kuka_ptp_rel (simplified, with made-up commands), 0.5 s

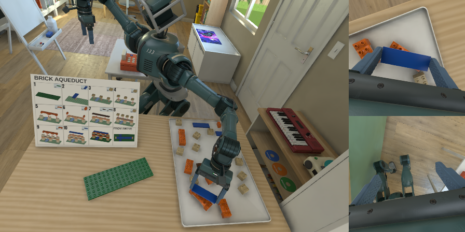R joints 149 47 -117 108 -48 98 -126, 359 -211 1074, 0 0 -100, 0 -100 0, 110. L joints 114 109 -98 73 -99 82 -9, 266 753 870, 30 16 -94, 46 -89 0, 95. Torso joints 266. Base. Camera 645 894 1526, -52 -54 -66, -80 57 17

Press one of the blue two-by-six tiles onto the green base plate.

L: PTP_REL {A1 -4.34, A2 -9.30, A3 -3.17, A4 9.48, A5 4.76, A6 -4.26, A7 7.53}
L: GRIP(84.9)
